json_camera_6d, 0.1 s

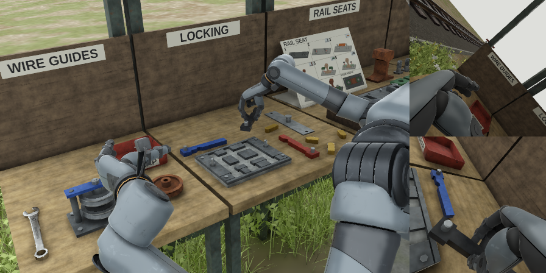R 172 -73 1433, 5 88 46, -93 -13 35, 18, tips 16 31 123, 25 65 124, 6 65 124, -13 42 56. L -133 26 762, 29 -34 89, 95 -1 -31, 96, tips 17 13 122, 29 -106 124, 6 -107 125, -18 -107 121. Base. Camera 663, -6 -89 -44
{"right": {"position": [0.172, -0.073, 1.433], "rotation": [-0.369, 0.450, -0.813, -0.928, -0.127, 0.350], "gripper": 0.018, "thumb": [0.016, 0.031, 0.123], "index": [0.025, 0.065, 0.124], "middle": [0.006, 0.065, 0.124], "ring": [-0.013, 0.042, 0.056]}, "left": {"position": [-0.133, 0.026, 0.762], "rotation": [-0.117, -0.939, -0.323, 0.949, -0.009, -0.315], "gripper": 0.096, "thumb": [0.017, 0.013, 0.122], "index": [0.029, -0.106, 0.124], "middle": [0.006, -0.107, 0.125], "ring": [-0.018, -0.107, 0.121]}, "base": [0.000, 0.000, 0.000]}

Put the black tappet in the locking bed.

{"right": {"position": [0.178, -0.044, 1.370], "rotation": [0.014, 0.452, -0.892, -0.999, 0.048, 0.009], "gripper": 0.003, "thumb": [0.021, 0.064, 0.107], "index": [0.024, 0.047, 0.117], "middle": [0.006, 0.048, 0.116], "ring": [-0.013, 0.042, 0.056]}, "left": {"position": [-0.133, 0.027, 0.761], "rotation": [-0.116, -0.939, -0.324, 0.949, -0.009, -0.314], "gripper": 0.096, "thumb": [0.017, 0.013, 0.122], "index": [0.029, -0.106, 0.124], "middle": [0.006, -0.107, 0.125], "ring": [-0.018, -0.107, 0.121]}, "base": [0.000, 0.000, 0.000]}
